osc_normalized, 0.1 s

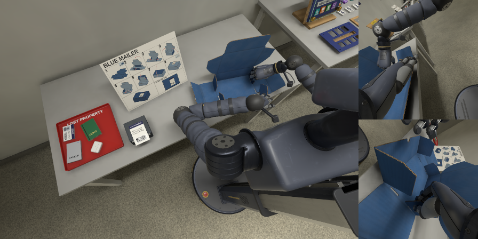R 507 -226 43, 42 1 -91, -1 100 0, 0, tips 15 39 124, 21 51 125, 4 50 125, -13 48 122, -28 48 109. L 279 -114 95, -5 -4 -100, -45 89 -2, 29, tips 56 -104 74, 27 -143 97, 4 -153 102, -17 -145 98, -40 -123 85. Base. Camera 21 371 880, 37 -9 -92, -25 -97 -1

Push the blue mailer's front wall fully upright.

[0.000, 0.000, 0.000, 0.000, 0.000, 0.000, 1.00, 0.000, 0.000, 0.000, 0.000, 0.000, 0.000, 0.000, 0.000, 0.000, 0.000, 0.000, 0.000, 0.000, 0.000, 0.000, -0.071, -0.046, -0.103, -0.029, 0.024, 0.027, 0.40, 0.000, 0.000, 0.000, 0.000, 0.000, 0.000, 0.000, 0.000, 0.000, 0.000, 0.000, 0.000, 0.000, 0.000, 0.000, 0.000, 0.000, 0.000]
